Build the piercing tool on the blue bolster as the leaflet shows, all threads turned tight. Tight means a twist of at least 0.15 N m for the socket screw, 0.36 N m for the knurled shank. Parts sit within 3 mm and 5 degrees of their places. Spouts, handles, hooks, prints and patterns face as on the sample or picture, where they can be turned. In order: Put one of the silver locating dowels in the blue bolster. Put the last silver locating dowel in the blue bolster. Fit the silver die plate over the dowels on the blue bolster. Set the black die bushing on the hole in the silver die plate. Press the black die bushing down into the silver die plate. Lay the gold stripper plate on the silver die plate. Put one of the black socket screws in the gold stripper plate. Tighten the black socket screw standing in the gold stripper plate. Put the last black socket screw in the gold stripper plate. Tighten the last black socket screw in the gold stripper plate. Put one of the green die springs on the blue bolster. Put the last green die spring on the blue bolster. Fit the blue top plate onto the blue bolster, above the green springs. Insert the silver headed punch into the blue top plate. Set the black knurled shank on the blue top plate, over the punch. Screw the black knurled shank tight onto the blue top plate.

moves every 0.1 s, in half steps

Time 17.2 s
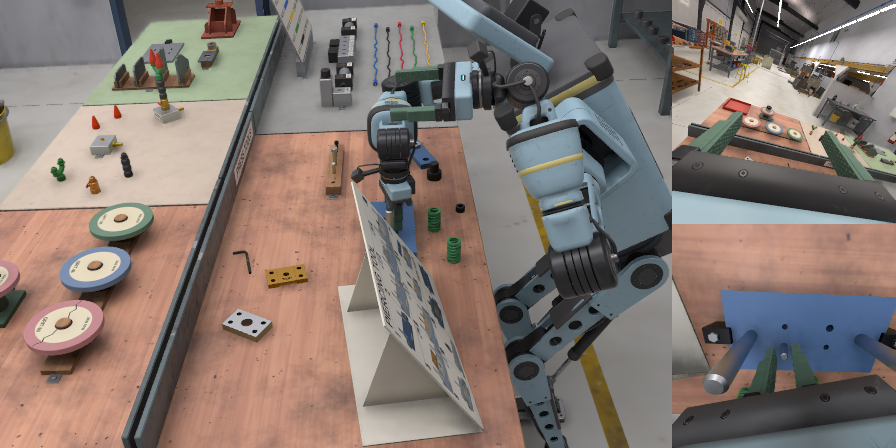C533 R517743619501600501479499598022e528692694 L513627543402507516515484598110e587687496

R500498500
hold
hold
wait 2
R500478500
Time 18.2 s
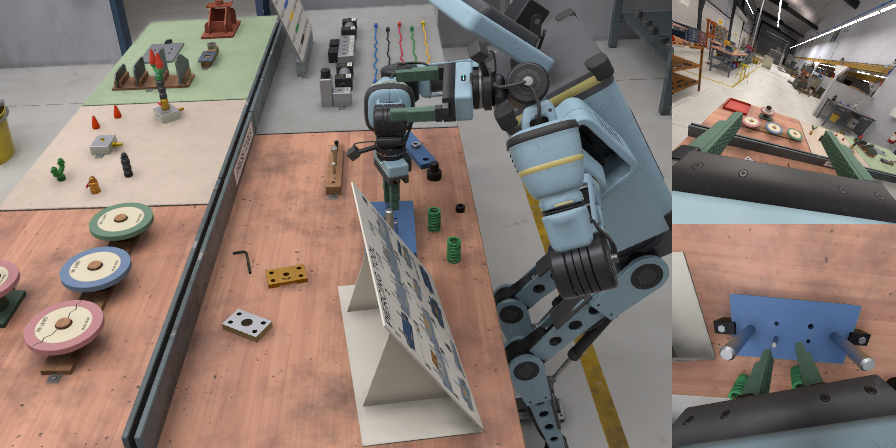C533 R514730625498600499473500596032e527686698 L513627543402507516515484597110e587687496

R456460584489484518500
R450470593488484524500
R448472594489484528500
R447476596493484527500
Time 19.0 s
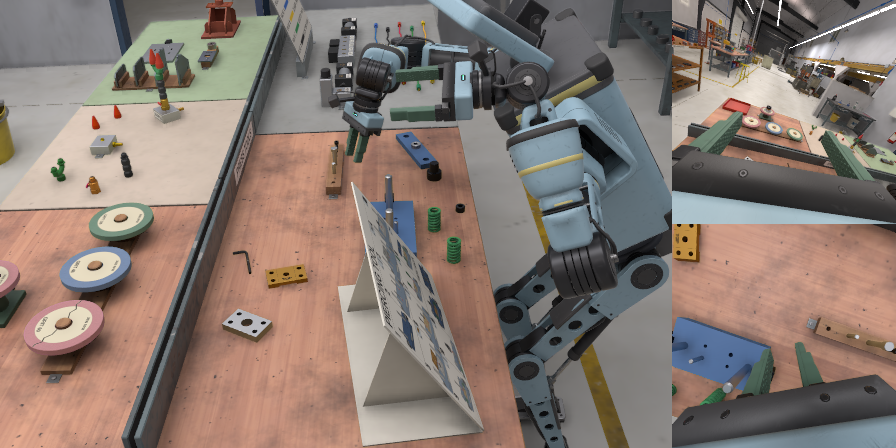C533 R493720667474596492451494587032e535682740 L513627543402507516515484597110e587687496

R460504603518486478500
R460508601515484473500
R463514600511484472500
R465520592508484477500
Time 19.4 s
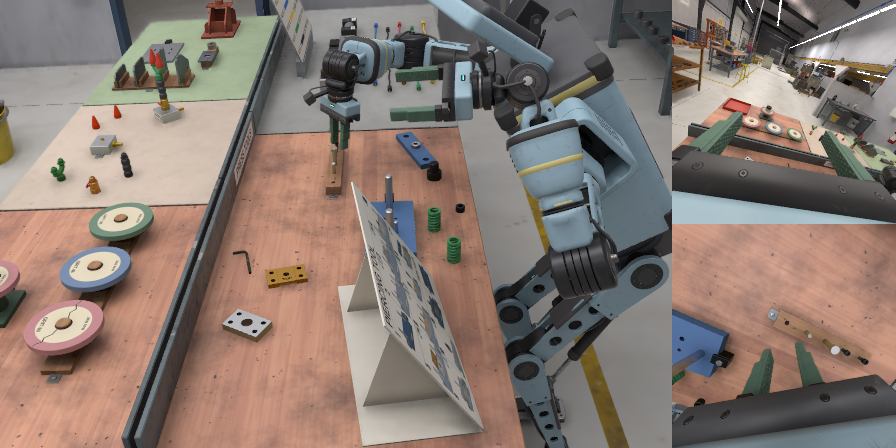C533 R485723689495600499440497580032e538682745 L513627543402507516515484598110e587687496

R468530579504486483500
R479548552502488490500
R489562528500490498500
R495552511
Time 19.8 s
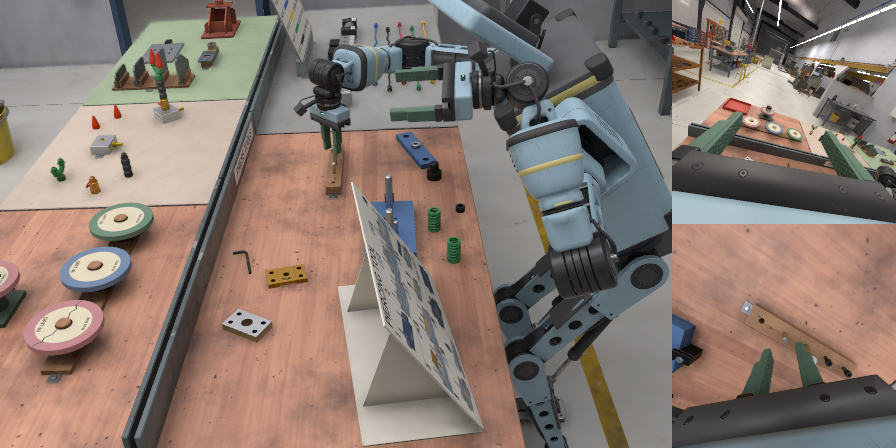C533 R481733700501600500434500575032e540686747 L513627543402507516515484598110e587687496

R500534502502498500500
R500516498
hold
hold
hold
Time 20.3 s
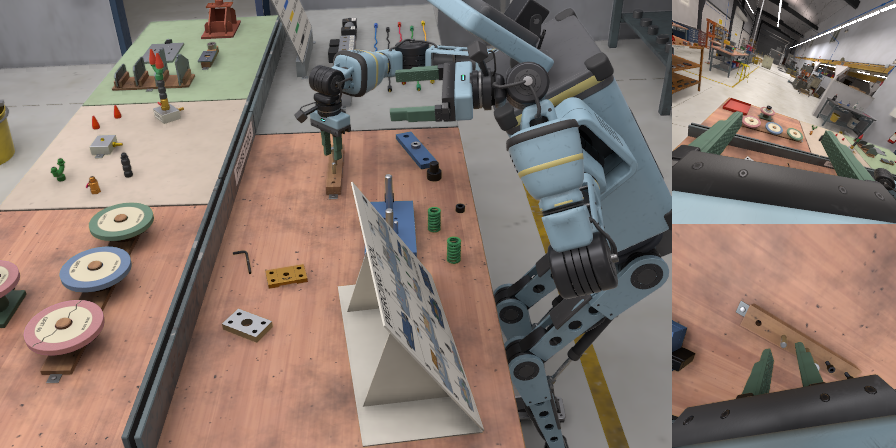C533 R481736699501600501433500574032e540688747 L513627543402507516515484598110e587687496

R500510500500500502496
R500522500498500501488
R500532500
R500534500e500508500
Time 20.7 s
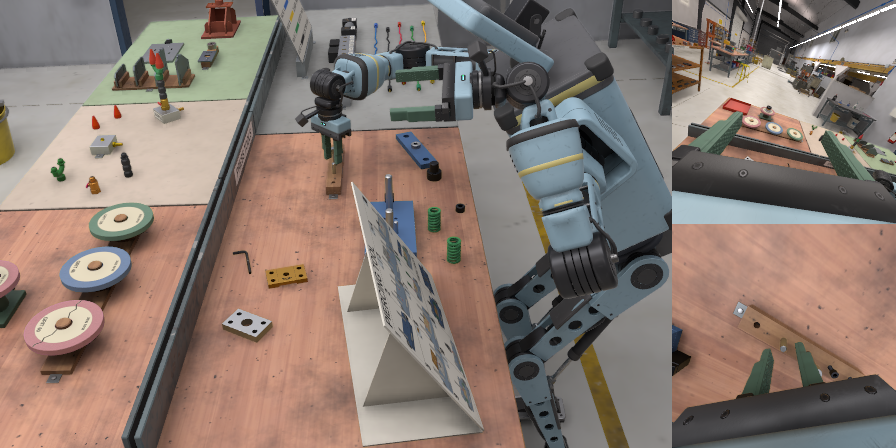C533 R481741700500600500433500574032e540690748 L513627543402507516515484598110e587687496

R500528498
R500518498
hold
R500502500
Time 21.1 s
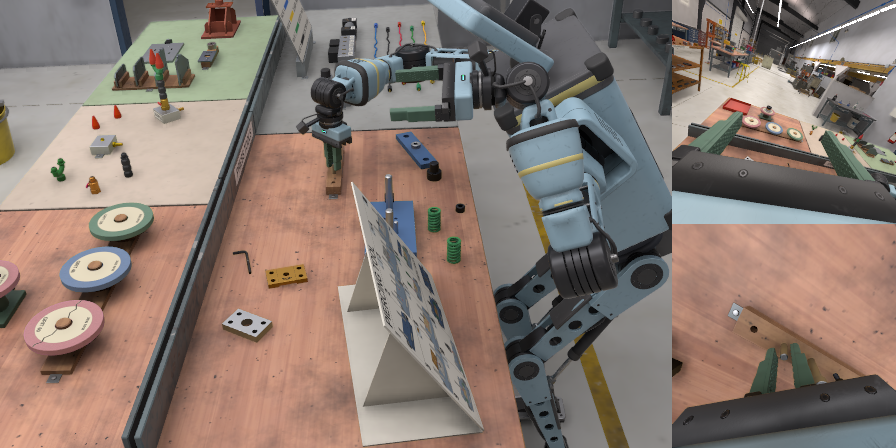C533 R481745699500600500433500574020e540691748 L513627543402507516515484598110e587687496

R500500500500500500480
R500500500
hold
hold
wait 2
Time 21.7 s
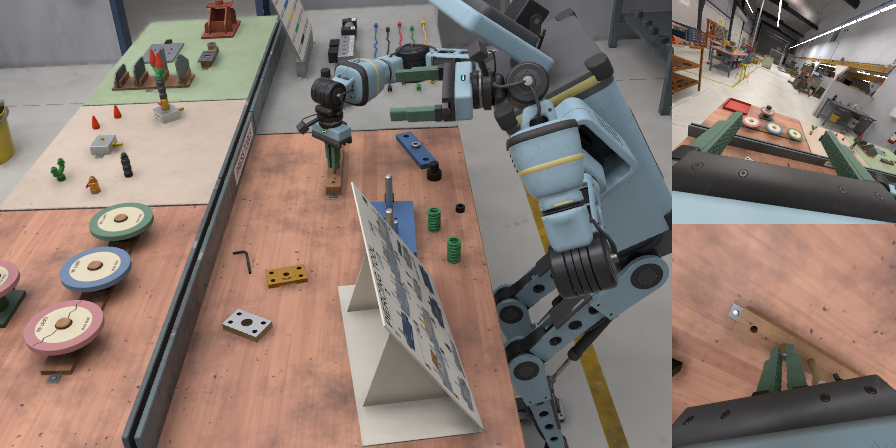C533 R481745699500600500433500574008e540691748 L513627543402507516515484598110e587687496

R500476500
R500452500
R500434492
R501432478501500502500
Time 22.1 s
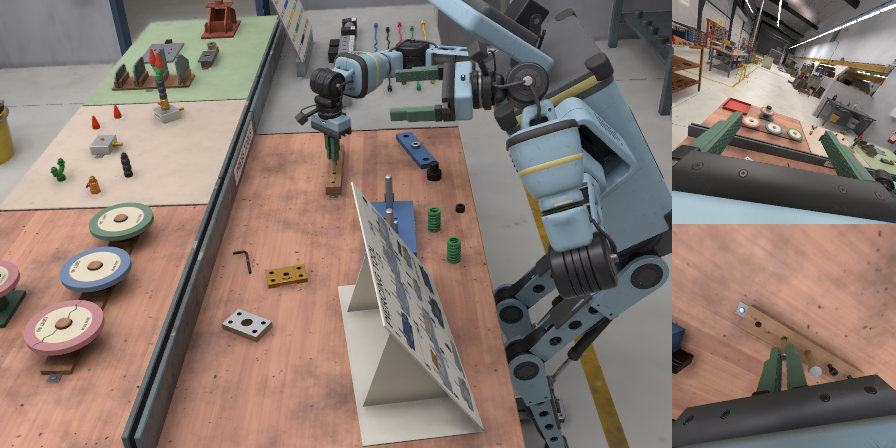C533 R481736699500600500433500575008e540687748 L513627543402507516515484598110e587687496

R503450447500500508500
R504474419498500516500
R507486399494500525500
R511488391490500532500
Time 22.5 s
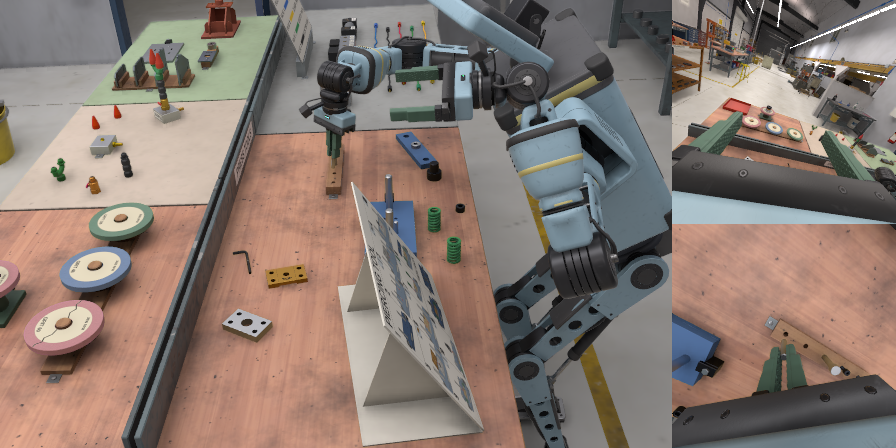C533 R482729683488599498434493575008e537685742 L513627543402507516515484598110e587687496

R521492390489500528500
R533492393490498516500
R546492398494498499500
R559492404500500484500
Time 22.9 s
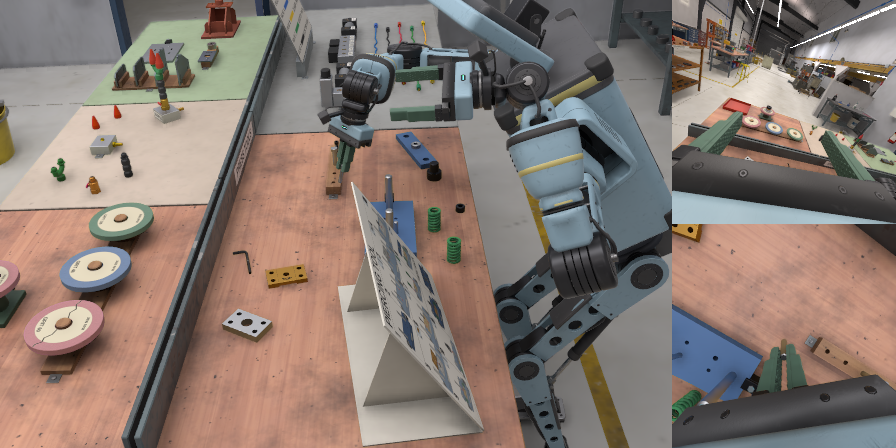C533 R489727659476597492434490575008e532685733 L513627543402507516515484598110e587687496

R572494411506500475500e476484422
R578496419510498469500
R573500430511500474500
R565510440509500482500
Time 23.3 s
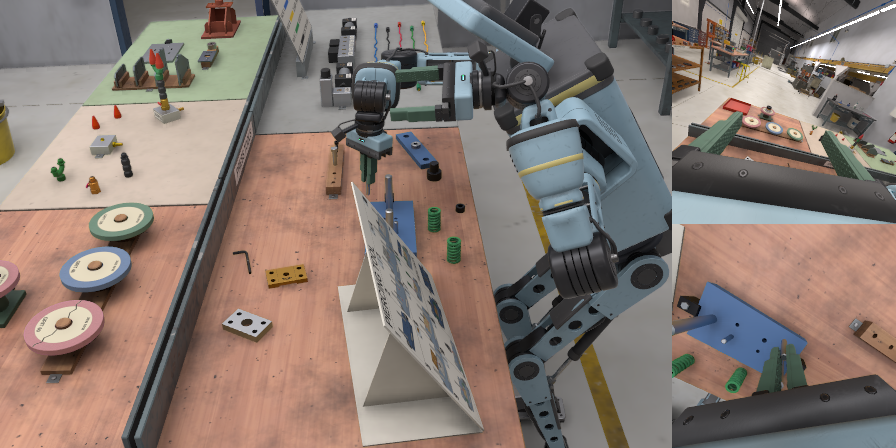C533 R505726641496600498433499574008e528683715 L513627543402507516515484598110e587687496

R543534461504500491500
R523554481
R508552494
R500534498
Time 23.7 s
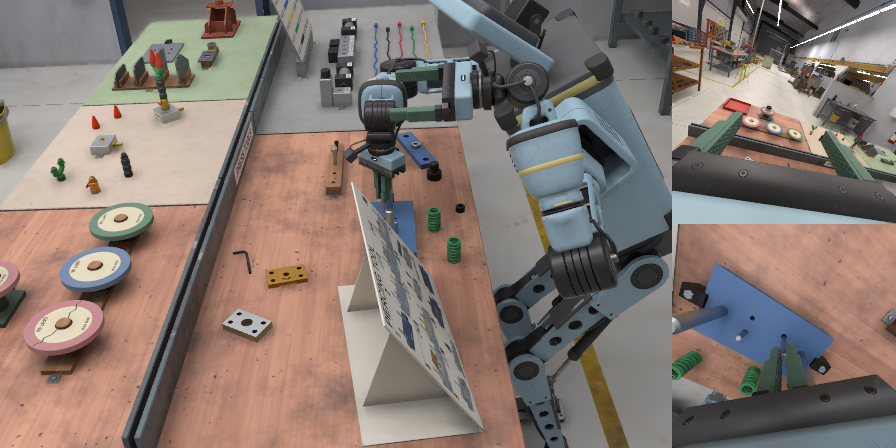C533 R511735635500600500433500574008e527688710 L513627543402507516515484598110e587687496

R500516500
hold
hold
hold
R500508500
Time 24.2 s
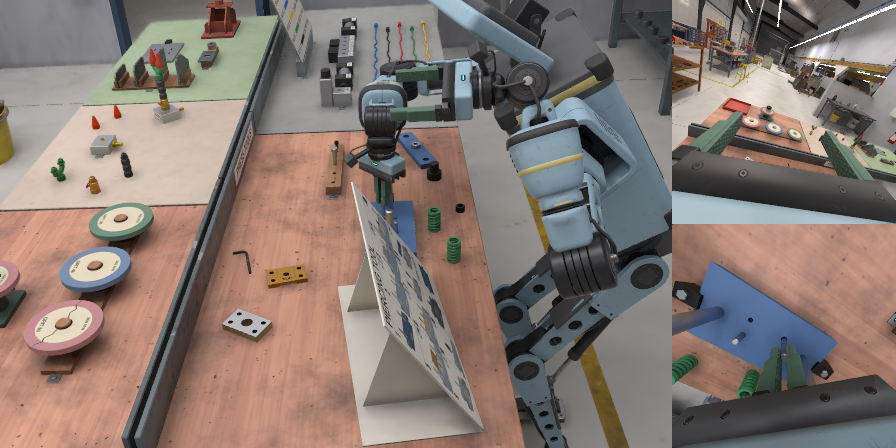C533 R511737635500600500433500574008e528689710 L513627543402507516515484598110e587687496

R500516500500500498500
R500520500
R500518500
R500520502
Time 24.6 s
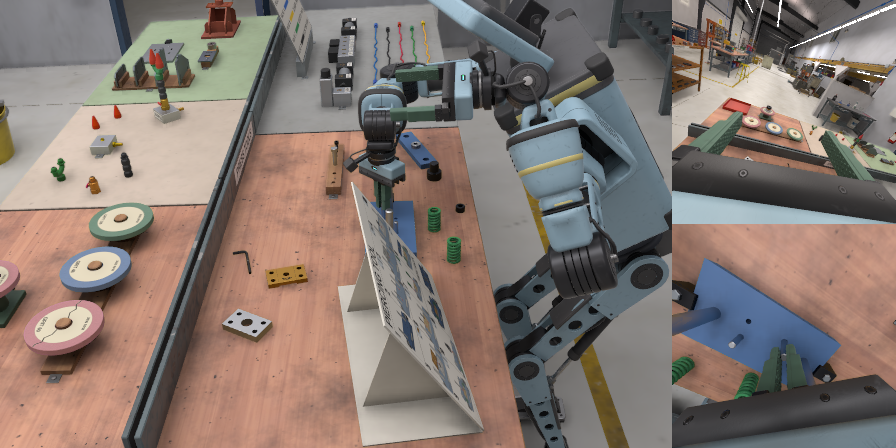C533 R511740635500600500433500574008e528690710 L513627543402507516515484598110e587687496

R500530502502500499500
R501536502
R501544504
R501548504
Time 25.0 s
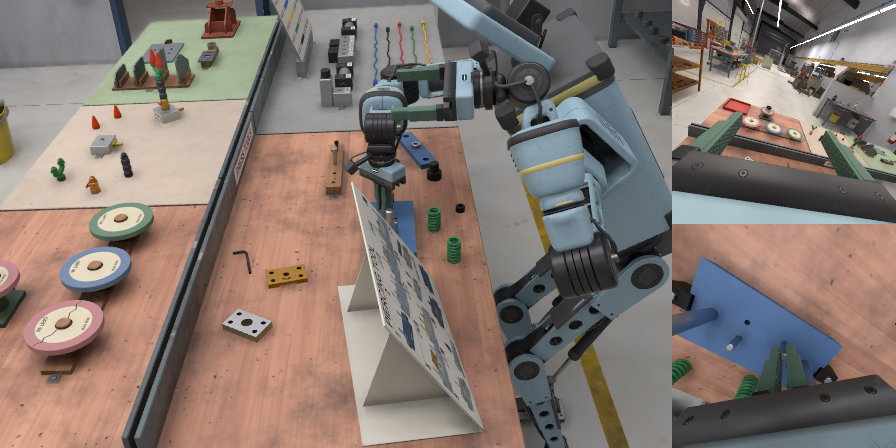C533 R511742635500600500433500574008e528691710 L513627543402507516515484598110e587687496

R501550504
R501544504
hold
hold
R501524504
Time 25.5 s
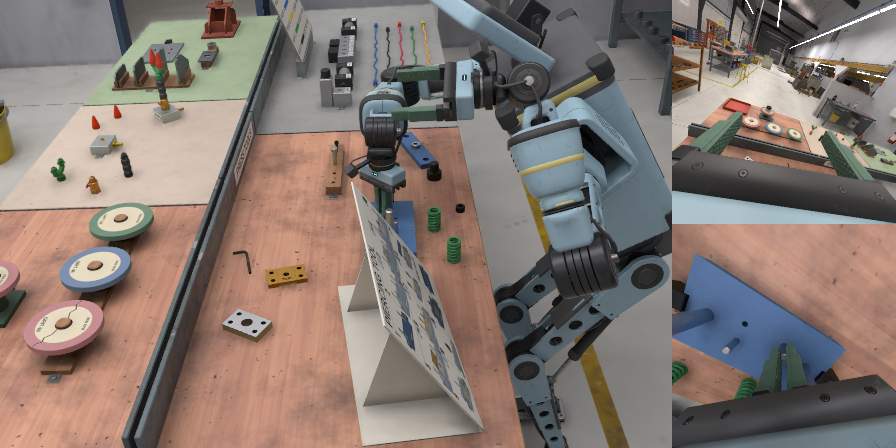C533 R511744635500600500433500574008e528693710 L513627543402507516515484598110e587687496

R500514502
R500504502500500498500
R498498500
R498496500
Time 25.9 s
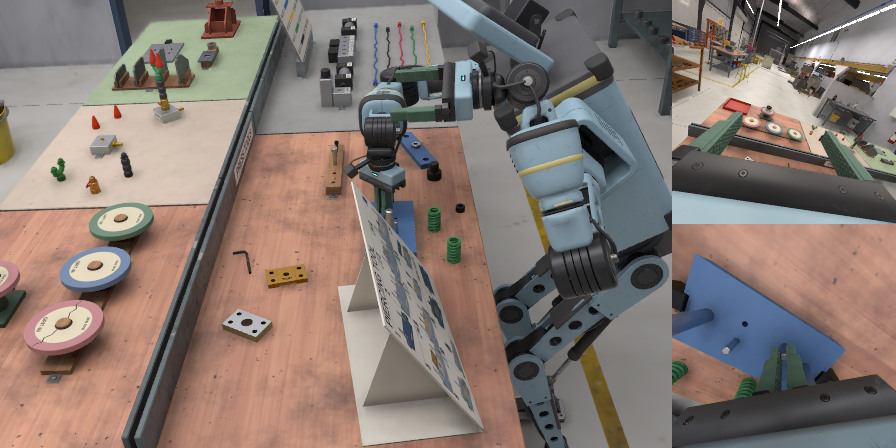C533 R511744635501600500433500574008e528693710 L513627543402507516515484598110e587687496

hold
hold
R500500500
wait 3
R500500500500500500514
R500496500
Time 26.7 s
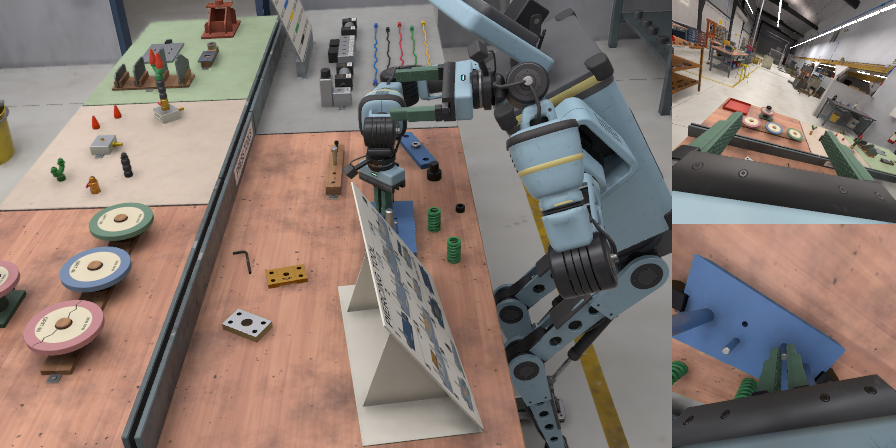C533 R511744635501600500433500574017e528693710 L513627543402507516515484598110e587687496

hold
R500498500
hold
hold
R500500500
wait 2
R500486500
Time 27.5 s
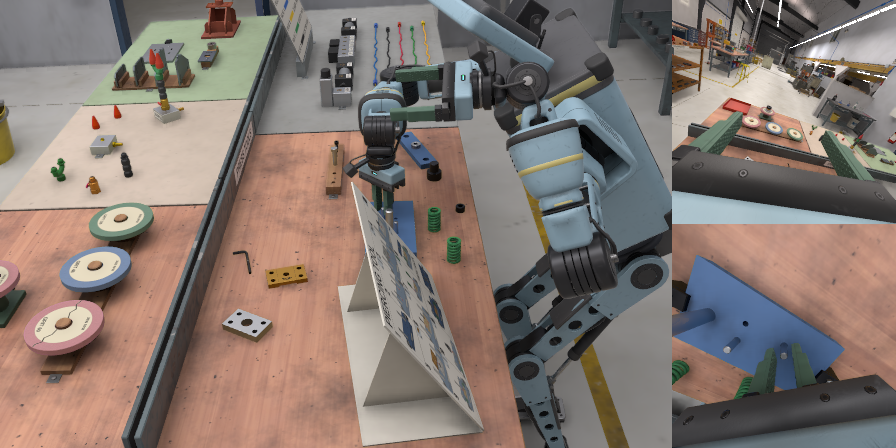C533 R511743635501600500433500574022e528692710 L513627543402507516515484598110e587687496

R500470500500502500500
R500462500500508502500
R498464501500516502540
R490466508497526503540
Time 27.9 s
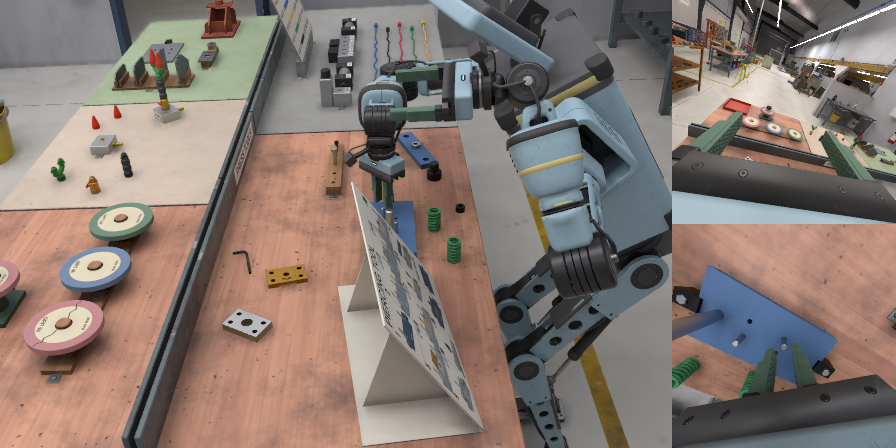C533 R511736635500600500438500578029e528688710 L513627543402507516515484598110e587687496

R482470514497532503540
R471480524496534507540
R464492530494534509528
R458500535493532511500
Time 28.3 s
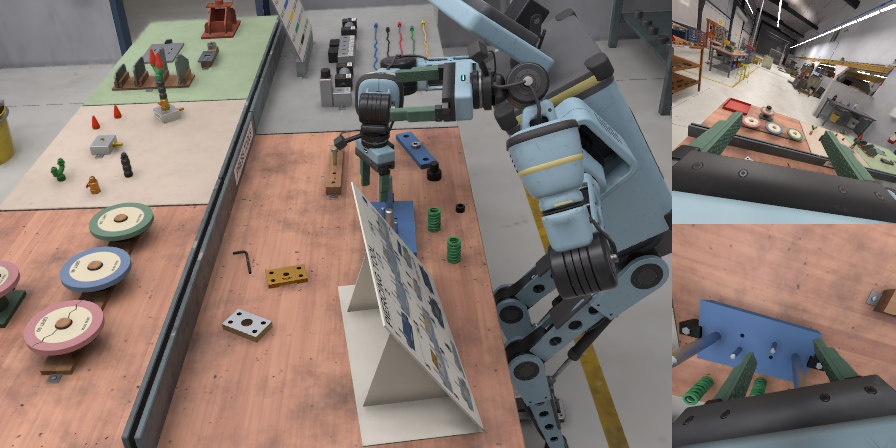C533 R505731640494600497459500591086e528686715 L513627543402507516515484598110e587687496

R458504535493532513500
R458504537493532513500
R456502536491532510500
R455502538495534505500
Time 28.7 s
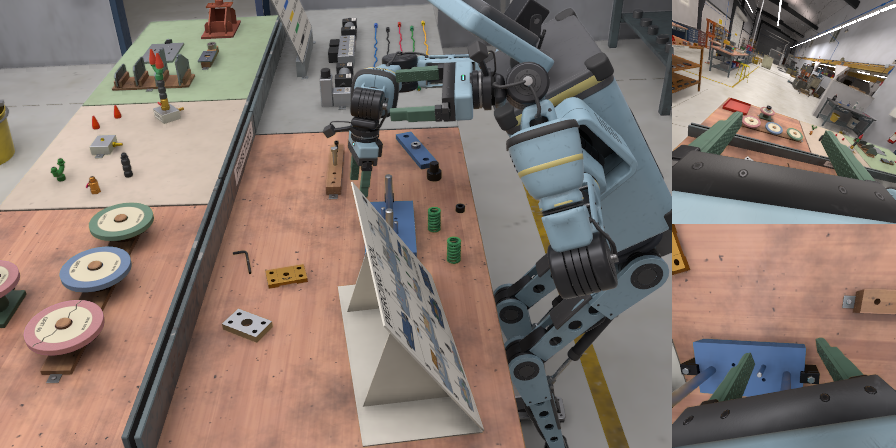C533 R495732648485599494482503598086e530688723 L513627543402507516515484598110e587687496

R455504540498534501500
R457504541501534496500
R459502541502534492500
R461502540504534493500
